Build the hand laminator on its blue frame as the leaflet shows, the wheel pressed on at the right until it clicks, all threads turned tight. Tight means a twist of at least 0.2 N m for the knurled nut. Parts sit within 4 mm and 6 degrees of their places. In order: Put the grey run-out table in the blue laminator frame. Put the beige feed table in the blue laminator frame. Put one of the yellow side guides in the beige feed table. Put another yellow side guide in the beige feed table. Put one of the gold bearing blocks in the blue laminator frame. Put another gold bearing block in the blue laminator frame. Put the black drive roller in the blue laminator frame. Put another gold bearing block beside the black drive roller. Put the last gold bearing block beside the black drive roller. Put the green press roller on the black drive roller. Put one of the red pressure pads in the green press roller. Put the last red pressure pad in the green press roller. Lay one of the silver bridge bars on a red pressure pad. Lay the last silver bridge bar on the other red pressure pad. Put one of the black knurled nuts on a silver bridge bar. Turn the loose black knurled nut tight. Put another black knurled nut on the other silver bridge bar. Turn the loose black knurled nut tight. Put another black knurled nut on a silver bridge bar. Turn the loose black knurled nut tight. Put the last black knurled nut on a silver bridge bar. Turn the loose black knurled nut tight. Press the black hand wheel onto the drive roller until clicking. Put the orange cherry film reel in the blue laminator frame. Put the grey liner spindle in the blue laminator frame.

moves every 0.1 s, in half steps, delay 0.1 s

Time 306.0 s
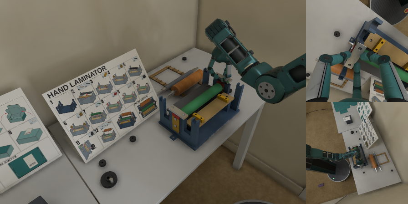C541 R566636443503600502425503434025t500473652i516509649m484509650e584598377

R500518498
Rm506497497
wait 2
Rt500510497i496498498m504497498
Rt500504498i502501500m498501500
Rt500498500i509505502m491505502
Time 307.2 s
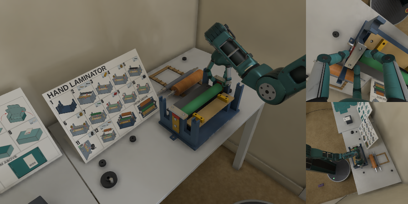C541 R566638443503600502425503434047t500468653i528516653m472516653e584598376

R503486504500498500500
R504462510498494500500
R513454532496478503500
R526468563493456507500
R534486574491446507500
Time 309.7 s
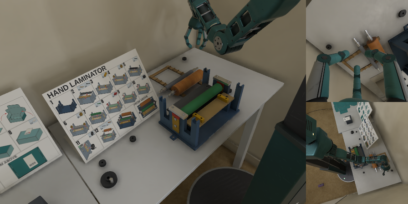C541 R547630518497600494458493409046t500469652i527516652m472516653e562592449

B542500500
B533500500
B522500500
B511500500
hold
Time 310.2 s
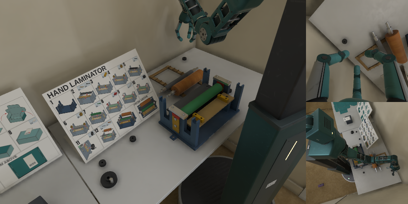C541 R540630535497600494458493409046t500469652i527516652m472516653e556592464

hold
hold
hold
hold
R498524512500490500500t500504500i497498500m503498500
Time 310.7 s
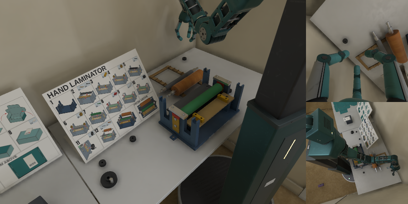C541 R540630535497600494458493409046t500469652i527516652m472516653e556592463

R498550523502478498500t500503499i497498499m504498499
R499574533504468497500t500506498i492496497m508495497
R498590541506460499500t500500501i500500501m501500500
R497598543506458499500t500503499i497498499m503498499
R496594541508460501500t500499501i502501502m498501502
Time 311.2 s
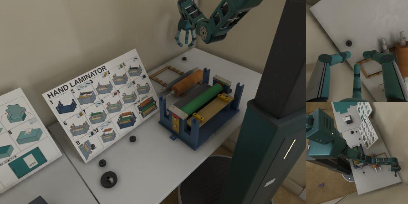C541 R539647543500600496483496402036t500473652i523513651m478513651e557591466

R498578529508470501500
R500558514506484501500
R501530506504492501500
hold
R500500500
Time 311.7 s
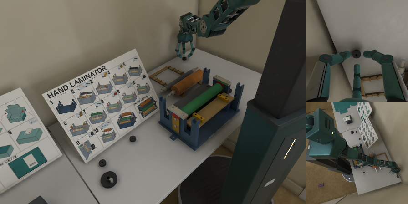C541 R539663548500600499502499400038t500473652i524514653m476514653e557588469

hold
R500504500
R500522500
R500538500500502500500
R498528502
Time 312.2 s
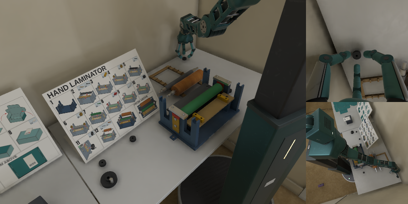C541 R539666548500600500502500400038t500473652i524514653m476514653e557586471

R498510502
hold
hold
Rt500502500i497498500m503498500
Rt500508500i492496500m505497500
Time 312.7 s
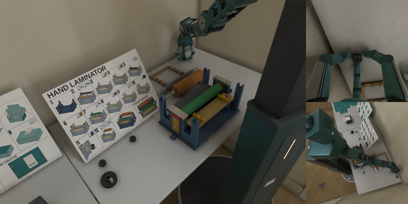C541 R539668548500600500501500400038t500473652i524514653m476514653e556585472

Rt500510500i495497500
Rt500505500i495497500m505497500
Rt500504500i496498500m505497500
Rt500502499i494497498m505497498
Rt500506497i490494495m509495495
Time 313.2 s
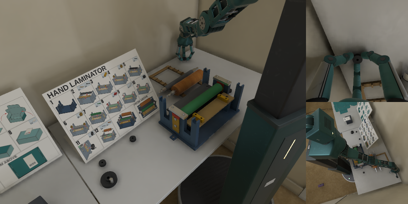C541 R539668548500600500501500400024t500481653i518510653m482511653e557585472

Rt500509495i487492492m513493492
Rt500509496m512493494
Ri488493494
hold
hold
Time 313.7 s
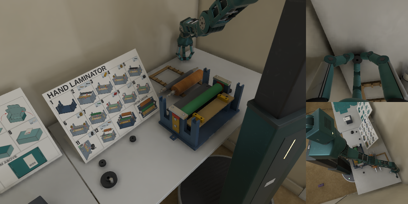C541 R539668548500600500501500400021t500482652i516509652m483510652e557585472

R486484488500496498500
R469470472499490494500
R449470449496484490500
R434474431494480487500
R425476423492476487500
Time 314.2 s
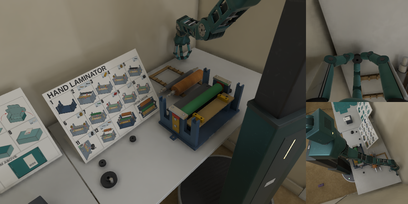C541 R531663540505600498510498401021t500482652i517510652m483510652e553592462

R423476423490476489500
R423476425490474489500
R423474425491474491500
R427474424493476491500
R432478426494478491500
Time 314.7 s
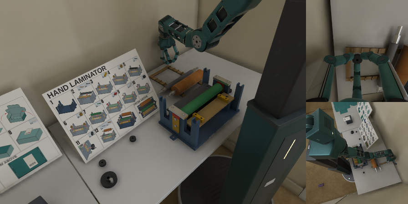C541 R511656520516598494532489406021t500482652i517510652m483510652e545596452

R444482440497482492500
R461486458497488496500
R478494477498494498500
hold
hold
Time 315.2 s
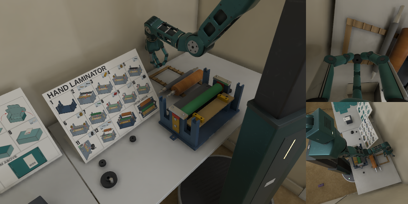C541 R500653508522597494543485411021t500482652i517510652m483510652e541596448

hold
hold
R500498500
R500494500
R500484500e500484500
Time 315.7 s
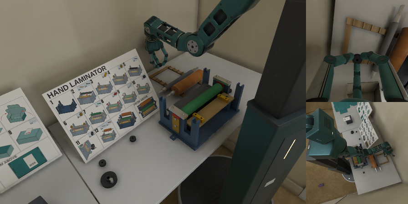C541 R500652508522597494543485411021t500482652i517510652m483510652e541596448

R500470500e500466500
R500456500e500456500
R500446500e500456500
R500448500e500458500
R500456500e500458500
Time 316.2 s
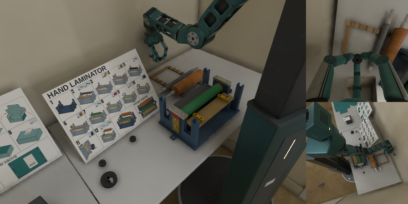C541 R500640508522597494543485411021t500482652i517510652m483510652e541585448

R502458500e500458500
R500458500e500458500
R500462500e500458500
R500474500e500460500
hold
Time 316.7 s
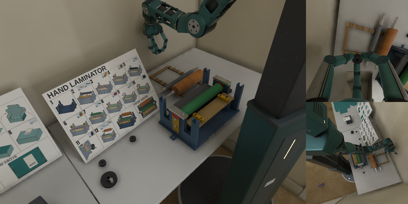C541 R500630508522597494543485411021t500482652i517510652m483510652e541574448

hold
hold
hold
R500498500
hold
B495500498
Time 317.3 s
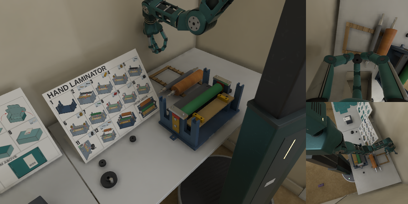C541 R500630508522597494543485411021t500482652i517510652m483510652e541574448

B486500495
B476500492
B467500490
B458500487
B451501484
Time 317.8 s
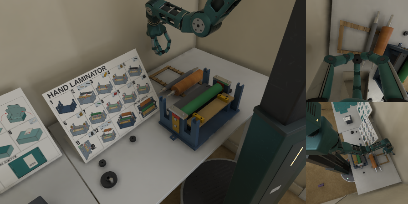C541 R507631500522597493540485410021t500482652i517510652m483510652e548573436

B445501481
B440501481
B435501480
B432502478
R502498498m510493494 B430502477
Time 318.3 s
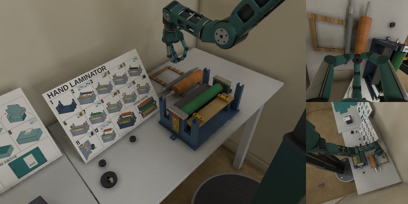C541 R527631475521597492534485407021t500482652i517510652m483510652e564574408

Rm510493494 B431501479
Rm510493494 B431501480
Rm510493495 B434501479
B438501479
B443501481
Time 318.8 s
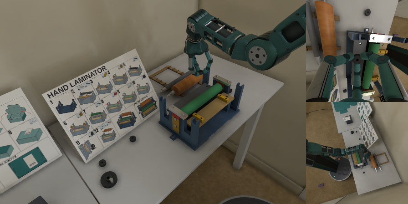C541 R547630445520597490526485405021t500482652i517510652m483510652e578574376

R498500500 B448501483
B455501486
B464501489
Rt500509496m510493495 B473501492
R499504506m510493495 B482500496
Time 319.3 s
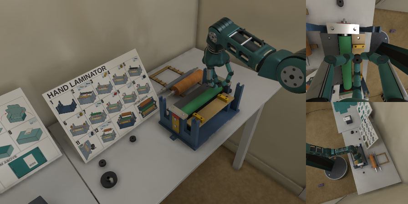C541 R560630424520597489521485403021t500482652i517510652m483510652e586574356

Rm510493495 B491500499
Rm510493495
Rm510493495
Rm510493495
Rm510493495
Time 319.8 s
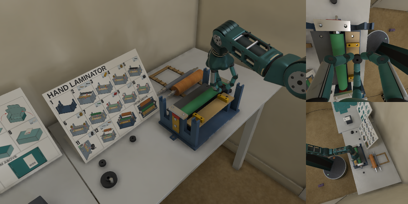C541 R561631421520597489520485403021t500482652i517510652m483510652e586574354

Rm510493495
Rm510493495
Rm510493495
Rm510493495
Rm510493495
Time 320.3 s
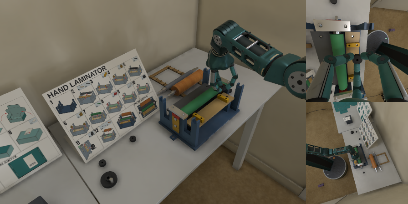C541 R561630421520597489520485403021t500482652i517510652m483510652e586574354

Rm510493496
R484498486500494502500m510493496
R459496470501488506500m510493495
R432494454502480510500m510492495
R414494441502474512500m510492495
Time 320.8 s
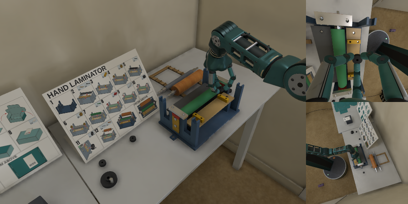C541 R555630417518598491526486405021t500482652i517510652m483510652e585575350

R404492432504472514500m510492495
R404492428504470515500m510492495
R406492430505470517500m510492495
R408494431502470516500m510492495
R427506447502476514500m510492495
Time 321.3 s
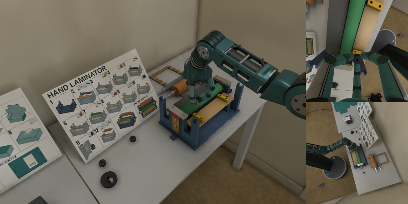C541 R529628400506600498553496415021t500482652i517510652m483510652e581578340

R452522465502486510500m510492495
R479522483501494506500m510492495
R493510493m510492495
Rm510492495
Rm510492495
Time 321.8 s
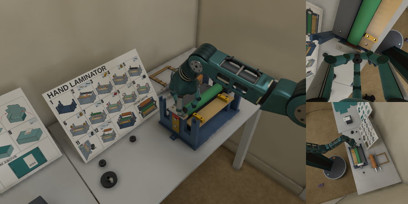C541 R519631393500600500561500421021t500482652i517510652m483510652e581579337

Rm510492495
Rm510492495
R500500502m510492495
R500498502m510492495
R500498502i488494495m510492495
Rm510492495
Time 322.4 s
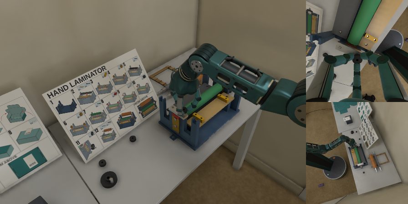C541 R520631393500600500561500421021t500482652i517510652m483510652e581579337

Rm510492495
Ri488494494m510492495
R498504500m510492495
R498514500i488494494m510492495
R500522500500498498500i488494494m510492495
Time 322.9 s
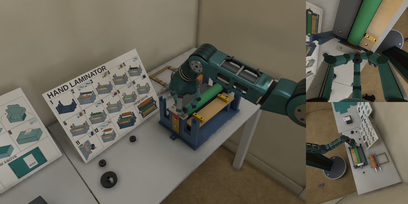C541 R519632393500600500561500421021t500482652i517510652m483510652e581579337

Ri488494494m510492495
Ri488494494m510492495
R500504498i488494494m510492495
Ri488494494m510492495
R500504498500504500500i488494494m510492495
R500502498500518500500i488494494m510492495
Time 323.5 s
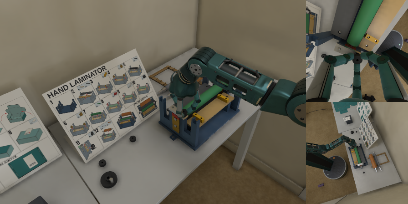C541 R520634393501600500560500420021t500483651i517510652m483510652e581579337

R502502498500536500500i488494494m510492495
R501502496500556500500i488494494m510492495
R501502494498574500500i488494494m510492495
R499504494498594500500i488494495m509493495
R499504494498608498500i488494495m509493495
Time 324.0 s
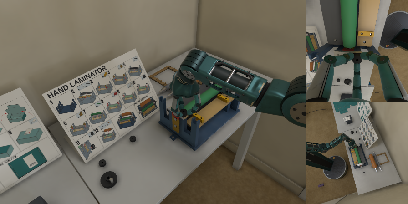C541 R520634393500600499507499400021t500482652i516509652m483510652e575576338

R497502494498614498500i488494494m509493495
R495502497494614501500i489494494m509493495
R495502497492614503500m509493495
R496502499491614507500m508493496
R496502499493614509500m508493496
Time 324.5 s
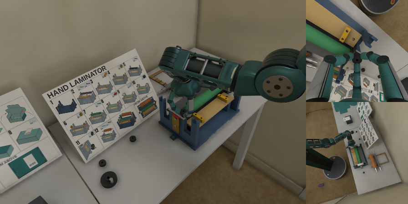C541 R520634393494600497417493444021t500482652i517510652m483510652e561563347

R496502499496614511500m508493496
R494502499497614509500m509493496
R494500501497614509500m509492495
R494500501499614506500i489494495m509492495
R494502503498614502500m509492495
